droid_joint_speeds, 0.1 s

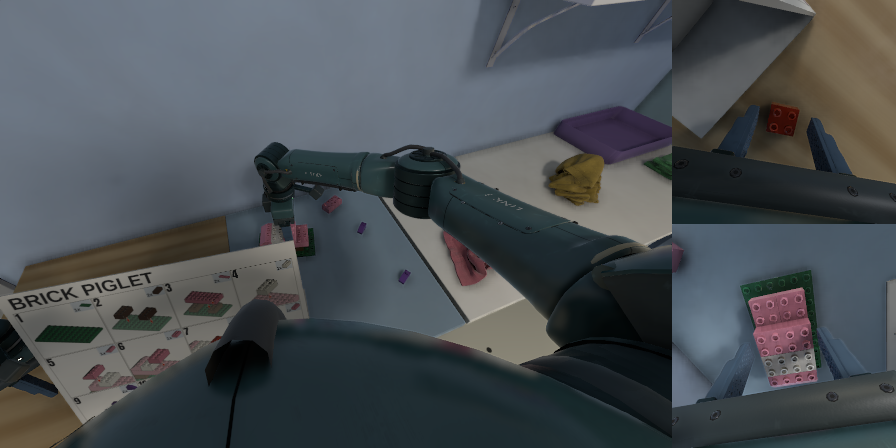R joints 71 2 -89 49 -105 77 146, 553 -11 840, 1 0 -100, -99 11 -1, 72. L joints 74 74 -113 86 100 -62 -143, 330 458 790, -22 -14 -97, -50 86 -1, 55. Torso joints 440. Base. Head -15 50. Camera 104 -20 1364, 62 -17 -77, -26 -97 0

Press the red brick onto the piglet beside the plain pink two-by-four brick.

[0.08, 0.24, 0.00, 0.33, 0.00, -0.08, -0.56, 0.21, -0.07, -0.03, 0.00, -0.06, 0.04, 0.10, -0.06, 0.86, 0.000, 0.000, 0.000, 0.00, 0.00, 0.00]
